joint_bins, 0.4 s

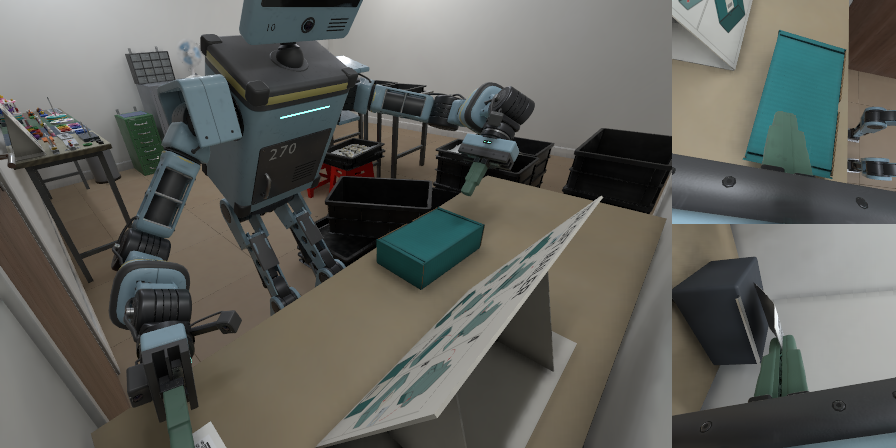R joints 38 42 8 92 13 -22 -71, 637 -577 118, 96 -26 -7, 10 12 99, 0. L joints 103 33 -63 78 -74 78 -52, 596 99 159, -3 -67 -74, -100 5 0, 0. Torso joints 377. Base. Camera 886 -575 478, -64 59 -50, 70 71 -5

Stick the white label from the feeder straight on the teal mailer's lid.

139 132 113 202 125 19 135 0 128 128 128 128 128 128 128 0 128 128 128 128
